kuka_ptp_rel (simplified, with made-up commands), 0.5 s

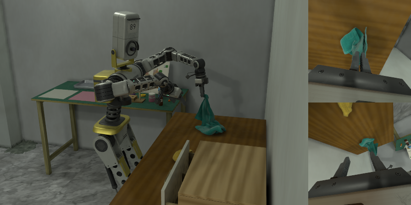R joints 132 70 -120 122 121 -50 -21, 409 -161 1110, 29 63 -72, -91 42 0, 60. L joints 117 60 -117 102 98 -78 31, 466 307 1009, 13 -1 -99, 14 99 1, 6. Torso joints 421. Base. Camera 771 -1833 1679, -27 91 -32, 96 28 -2

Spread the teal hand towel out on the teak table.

R: PTP_REL {A1 0.06, A2 0.01, A3 0.04, A4 0.01, A5 0.03, A6 -0.06, A7 0.03}
L: PTP_REL {A1 8.17, A2 -11.80, A3 6.14, A4 -4.45, A5 10.16, A6 -8.42, A7 16.05}
L: GRIP(7.3)
